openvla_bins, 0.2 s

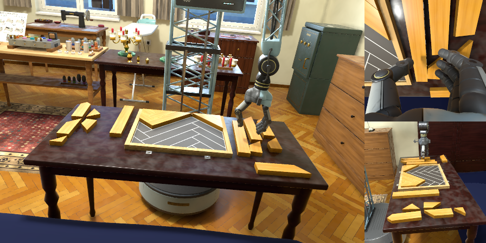R 303 14 1225, -15 88 45, 97 22 -11, 57, tips 0 -41 176, 30 39 178, 0 39 178, -30 39 178. Camera 612, 8 -90 -43

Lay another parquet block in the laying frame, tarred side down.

169 141 120 129 116 115 95 128 128 128 128 128 128 128 128 128 128 128 128
